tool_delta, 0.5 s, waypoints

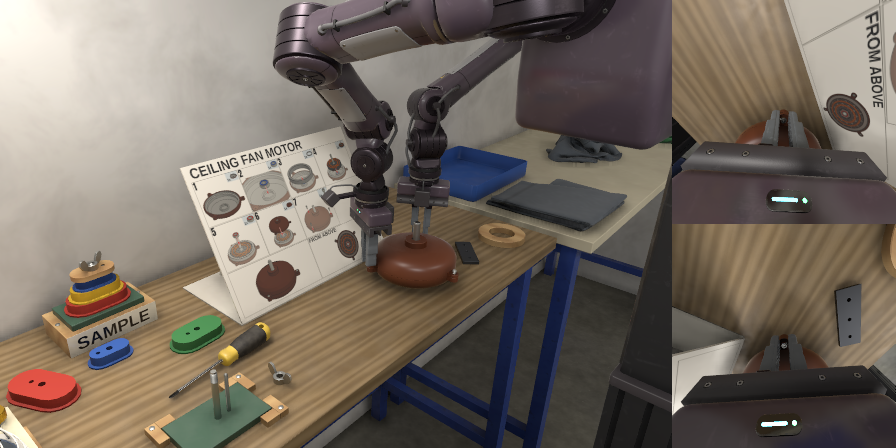R 194 524 1135, -1 100 0, 98 1 -20, 12. L 71 524 1005, 0 100 0, -32 0 95, 12. Base. Camera 577, 0 41 91, 100 -1 0

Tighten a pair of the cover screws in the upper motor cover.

R500500500500500490488 L500500500500501490488 B500500500
